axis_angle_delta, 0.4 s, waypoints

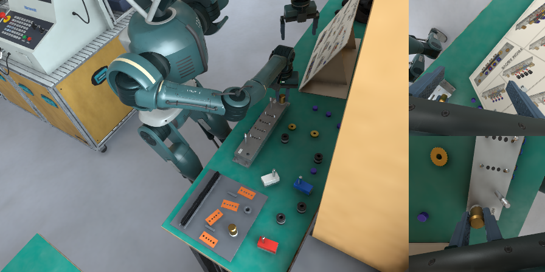R 368 180 65, 0 0 -100, -95 -31 0, 23. L 348 399 212, 0 0 -100, 87 50 0, 110. Base. Camera 670 -676 961, -43 48 -76, 86 49 -17

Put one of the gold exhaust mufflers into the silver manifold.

right position: 0.1 0.1 -0.4; rotation: 0.00 0.00 -1.00 31.5; gripper: 3.8
left position: 0.0 0.0 0.0
base: 0.0 0.0 0.0
